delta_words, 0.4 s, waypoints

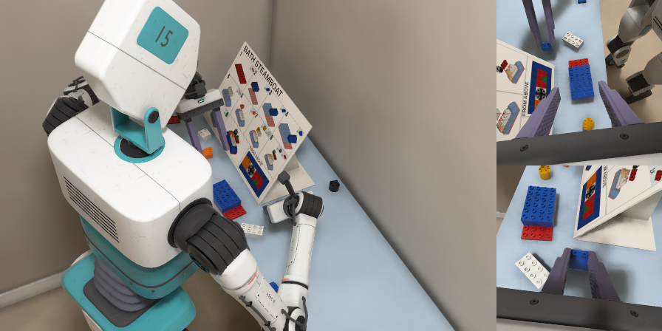R 103 1383 1093, -27 76 58, 90 -1 43, 31. L -70 1279 1211, 29 83 -48, -86 0 -52, 69. Base. Camera 1433, 2 74 67, 100 -2 0

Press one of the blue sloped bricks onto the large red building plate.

R left 77 up 22 near 11 ccw 5 close 31 L right 0
